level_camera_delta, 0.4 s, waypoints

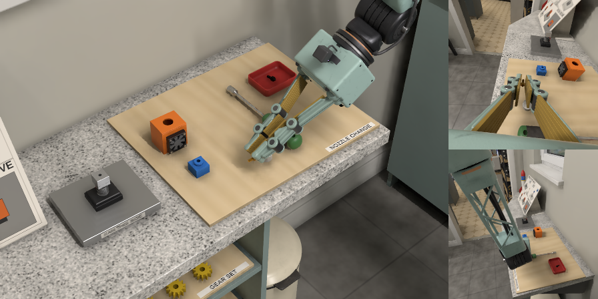R 61 984 1011, -68 58 -45, -55 -1 84, 10. Base. Camera 1053, 0 70 72, 100 1 0

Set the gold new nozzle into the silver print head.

R463489490530465517490 B500500500
